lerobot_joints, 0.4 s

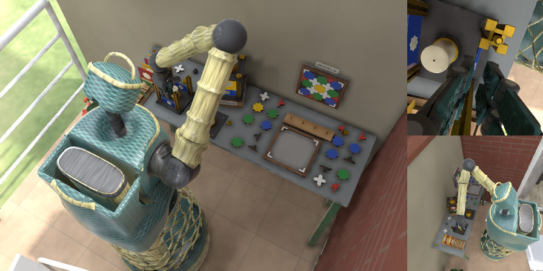R joints 139 6 55 129 -59 -45 7, 445 105 124, 2 0 -100, -100 5 -2, 14. Torso joints 617. Base. Camera -401 -694 1678, 40 29 -87, 49 -87 -6
{"j1.pos": 138.7, "j2.pos": 6.3, "j3.pos": 55.4, "j4.pos": 129.3, "j5.pos": -58.8, "j6.pos": -44.8, "j7.pos": 7.1, "grip.pos": 12, "t1.pos": 616.5, "forward.pos": 0.0, "left.pos": 0.0, "turn_left.pos": 0.0}

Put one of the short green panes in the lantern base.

{"j1.pos": 141.0, "j2.pos": 8.8, "j3.pos": 61.0, "j4.pos": 126.2, "j5.pos": -51.9, "j6.pos": -52.1, "j7.pos": 3.1, "grip.pos": 13, "t1.pos": 615.9, "forward.pos": 0.0, "left.pos": 0.0, "turn_left.pos": 0.0}
